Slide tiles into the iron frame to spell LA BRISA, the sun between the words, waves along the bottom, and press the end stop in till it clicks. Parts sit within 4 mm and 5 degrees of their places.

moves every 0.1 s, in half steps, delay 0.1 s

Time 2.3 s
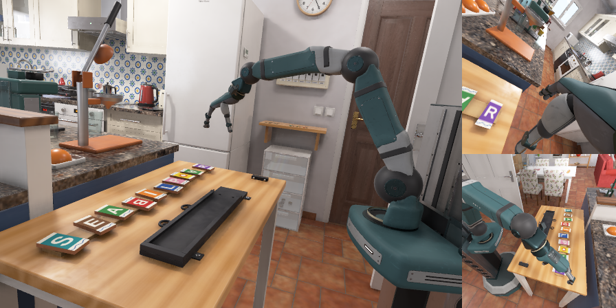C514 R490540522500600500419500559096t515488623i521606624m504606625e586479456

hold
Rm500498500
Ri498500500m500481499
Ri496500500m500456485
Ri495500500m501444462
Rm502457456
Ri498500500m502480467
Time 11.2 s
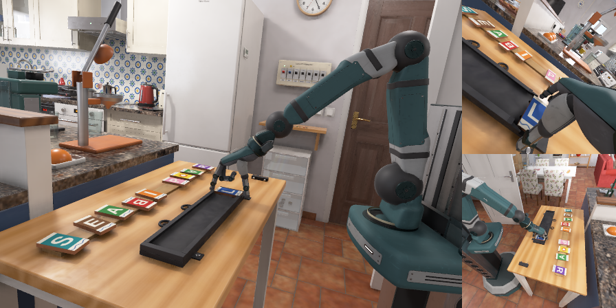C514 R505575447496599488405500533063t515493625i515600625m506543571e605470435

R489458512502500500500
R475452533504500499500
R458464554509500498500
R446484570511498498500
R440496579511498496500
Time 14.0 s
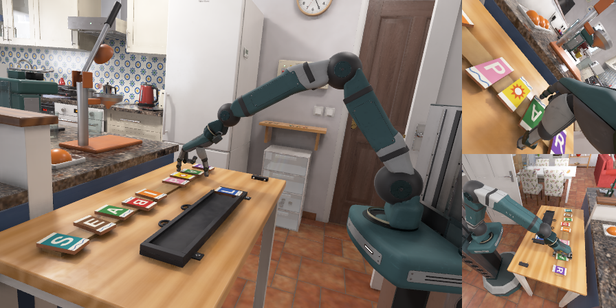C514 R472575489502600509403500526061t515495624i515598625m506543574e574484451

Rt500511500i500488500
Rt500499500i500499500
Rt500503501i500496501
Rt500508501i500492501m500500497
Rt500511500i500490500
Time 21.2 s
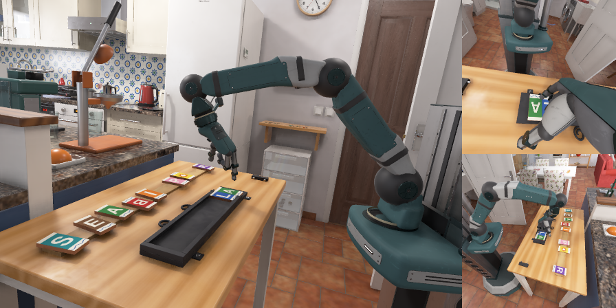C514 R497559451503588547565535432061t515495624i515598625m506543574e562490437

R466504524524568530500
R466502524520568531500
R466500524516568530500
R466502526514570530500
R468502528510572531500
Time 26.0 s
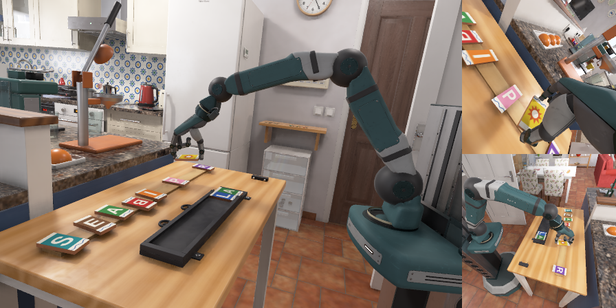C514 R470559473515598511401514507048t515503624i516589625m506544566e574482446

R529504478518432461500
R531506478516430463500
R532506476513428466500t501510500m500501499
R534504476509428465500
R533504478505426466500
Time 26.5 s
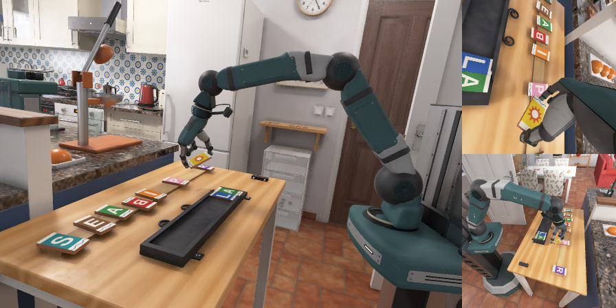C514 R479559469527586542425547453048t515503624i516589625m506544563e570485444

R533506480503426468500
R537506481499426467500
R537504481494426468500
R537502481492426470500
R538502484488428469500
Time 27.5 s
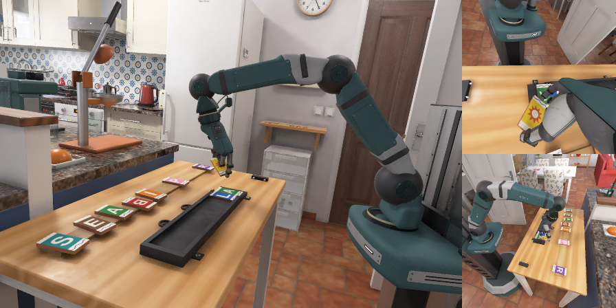C514 R498560460500588548556540428048t515504624i516589625m506545563e566488441

R537500489463436472500
R535512491461440473500
R530530492462446478500
R522542494471462484500
R511546496486482491500
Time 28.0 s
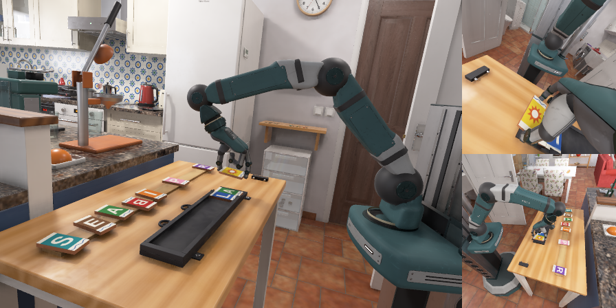C514 R507564456503599516593504463048t515504624i516589625m506545563e563489441

R502536498
R500518498
hold
R500498500500500500500
hold
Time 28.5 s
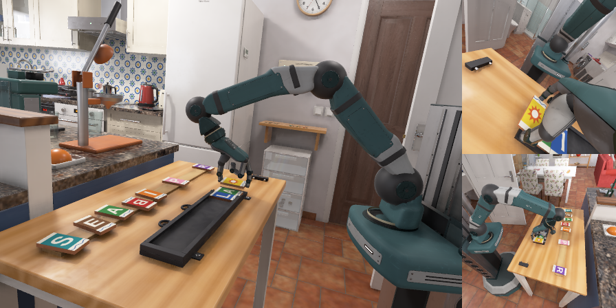C514 R508570456504599513595500467048t515504624i516589625m506545563e561491442

hold
R500508500
R502518500
R502520500
R500518498
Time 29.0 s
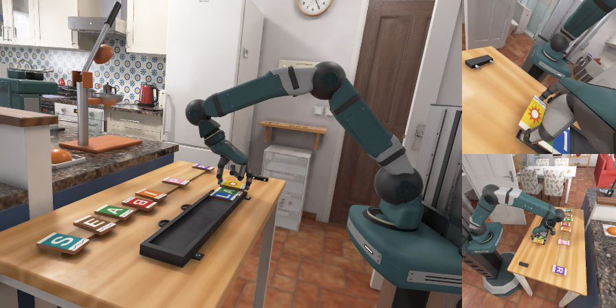C514 R508573456505599513595500467048t515504624i516589625m506545563e561492442

R496512489502500498500
R492504478504500499500
R489502467507500497500
R487502463509500498500
R487502467507500497500
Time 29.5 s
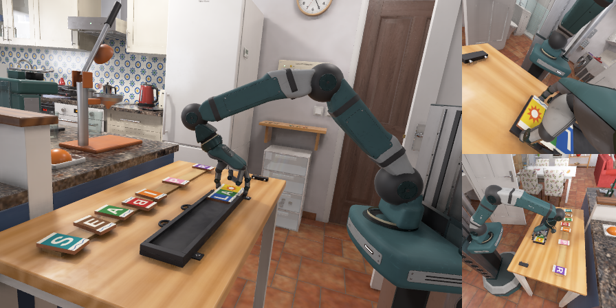C514 R506575450506598517595500467048t516503624i516589625m506545563e559494440

R491502474506500499500
R495502487
hold
hold
R500502502t500507501i500493501
R500502502500500500500t500502500i500497500
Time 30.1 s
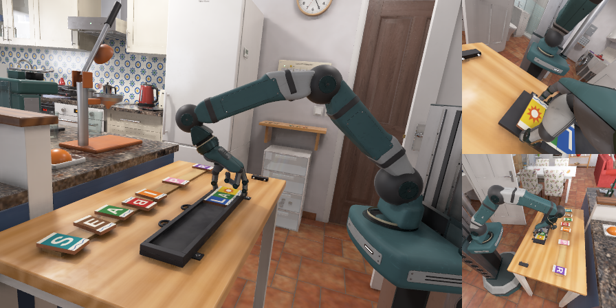C514 R505575446507598520595500467048t516504624i516589625m506545563e557495436

Rt500499500i500501500
Rt500497500i500503500
Rt500495500i500505500
Rt500491500i500510500m500499505
Rt499491499i499510499m500498507
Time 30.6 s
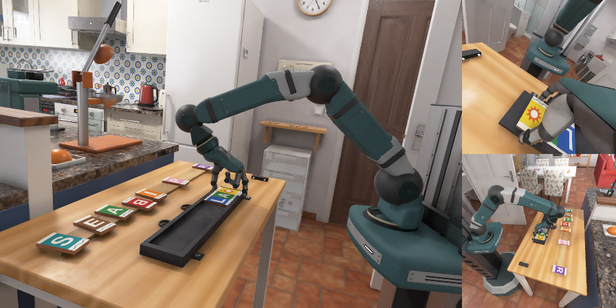C514 R505575446507598520595500467053t516501624i516592625m506545563e557495436

R500500500i500506499m500498508
R500496500t499500500i499500500m500500506
R500478500t500502501i500498501m500501505
R500456500t500503501
R495430497507508504500i500498500
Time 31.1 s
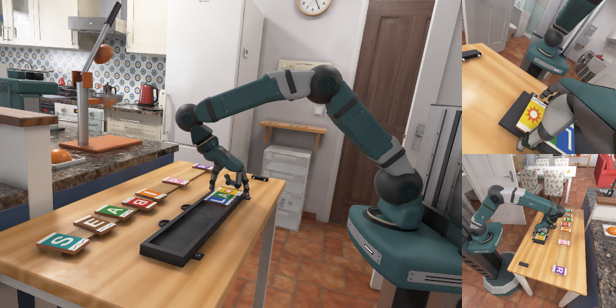C514 R505573446507598520595500467064t515493624i515600625m506543572e557494436

R486420489516518510500
R474446480529534518500
R461482471539550527500
R454502468540560533500
R453506470534562534500
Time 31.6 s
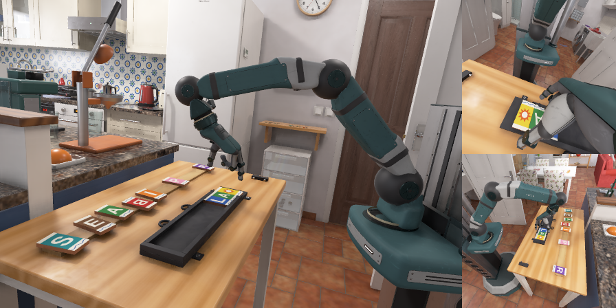C514 R499559442501592539583521448061t515495625i515598625m506544574e560491434

R452504474529566535500
R452504476524568534500
R452504478519570535500
R452504478515572534500
R453502480509572535500
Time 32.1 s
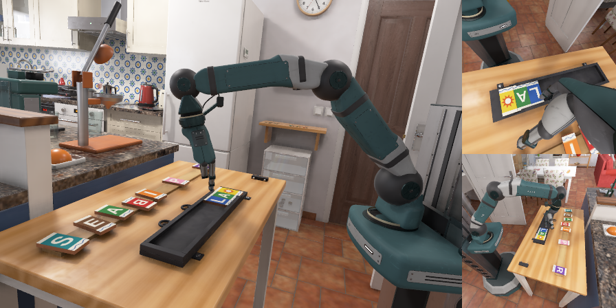C514 R486559435507580560527556422061t515495625i515598625m506544574e560492430

R453502480505572534500
R453500482501572533500
R453502482495572532500
R455502482491574533500
R457500483487574532500
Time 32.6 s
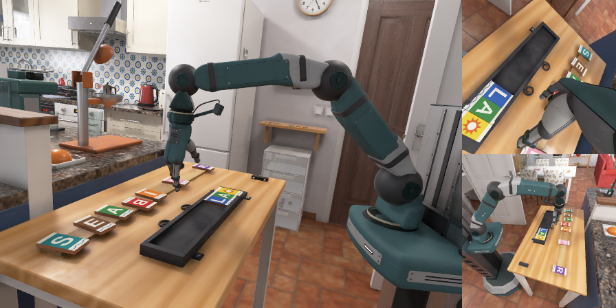C514 R474560429523582552457557430061t515495625i515598625m506544574e560492429

R458498485483572531500
R458500485479570532500
R461500484475570532500
R461500484471568531500
R462502486467566530500
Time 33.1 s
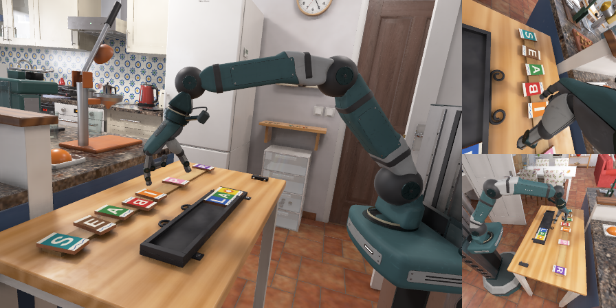C514 R463560423524595519409529471061t515495625i515598625m506544574e563489430

R464504486463564531500
R464510486461562531500
R468520487459556528500
R479532492472536519500
R493538496488516510500
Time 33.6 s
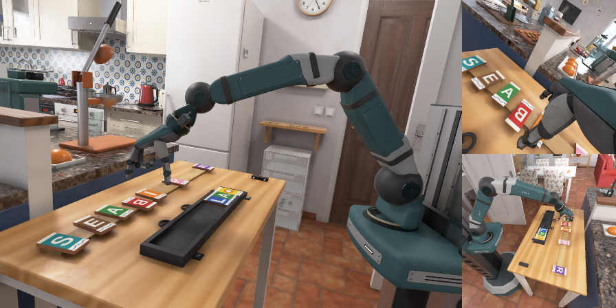C514 R452562418497598478403502523061t515495625i515598625m506544574e567486430

R498528500
R500512502500502502500
hold
R500500500500500500500
R500502498
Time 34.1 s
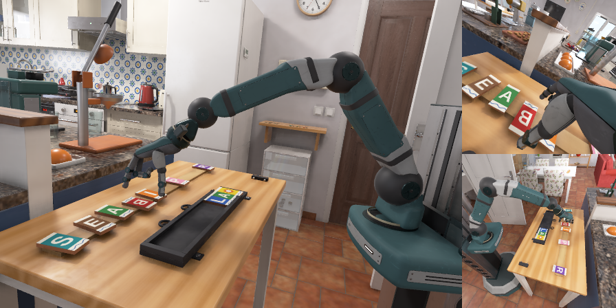C514 R450567417491596473405500530061t515495625i515598625m506544574e566487430

R497516493
R496530489500498500500
R495538487
R497534487500498500500
R499520494
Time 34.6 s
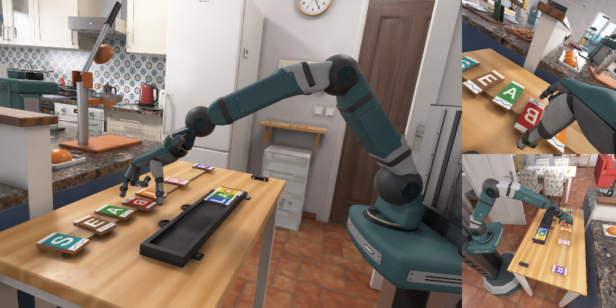C514 R450574414492596473404500529061t515495625i515598625m506544574e564489430

hold
hold
hold
Rt500505500i500493500
Rt500511500i500487500
Ri500487500
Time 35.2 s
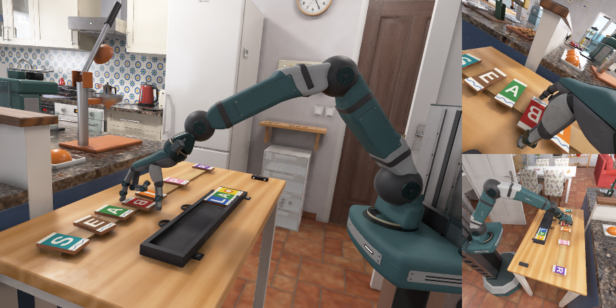C514 R450575414492596473404500529056t515498625i515594625m506544574e563490429

Rt500510499i500488500
Rt500501500i500497500
Rt500505501i500494501m500500498
Rt500509501i501490500m500500497
Rt500511501m500500497
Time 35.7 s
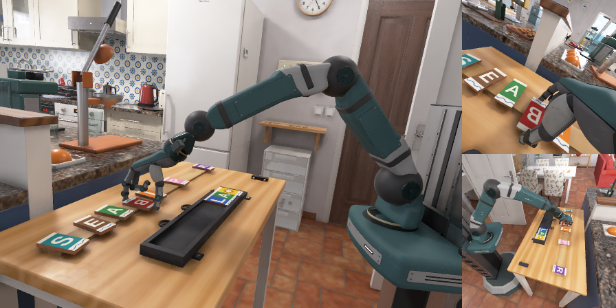C514 R450575414492596473404500529050t515501625i515588625m506544573e563490429

R500496500i501489500m500500497
R500478500t501512500m500500497
R500454500502498500500m500500497
R505428503507492495500m500500497
R513416507516482491500
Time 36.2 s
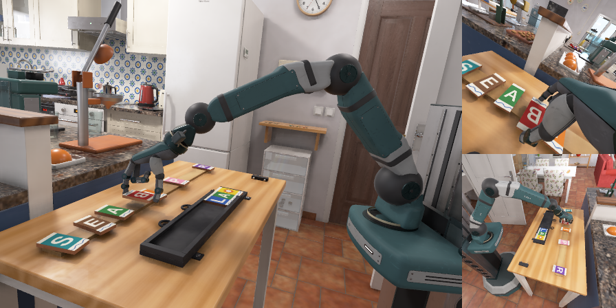C514 R450569414492596474404500528048t515503624i515588625m506544568e564488429

R525440516530464482500t500510501m500500497
R534476522540446474500
R538498522541436472500m500500497
R540502523539432471500
R544504526535430471500
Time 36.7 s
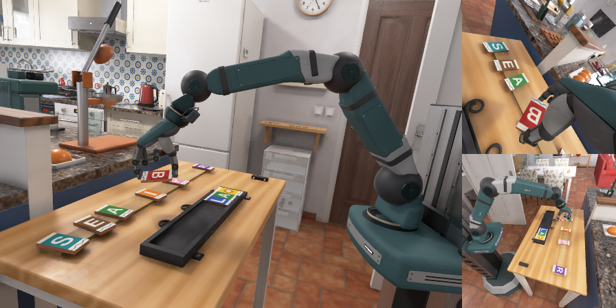C514 R459559420515599506402516487049t515502625i515587625m506544564e566487430

R544506526531430470500t500511500m500501499
R546506526527428469500
R546504526523426468500
R548506526517424467500
R549506529513424468500
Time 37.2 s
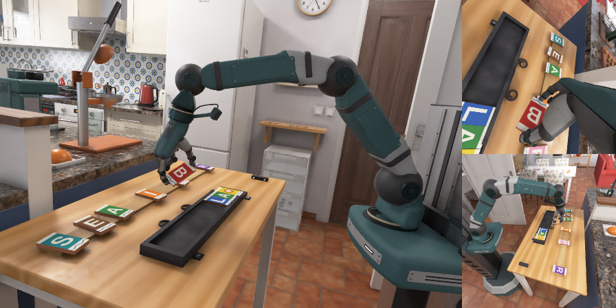C514 R471559429523586545438549438049t515502625i515587625m506545563e563489430

R551504531509424467500
R551504531503426466500
R550504533499426467500
R552504535493424466500
R554502536489426465500
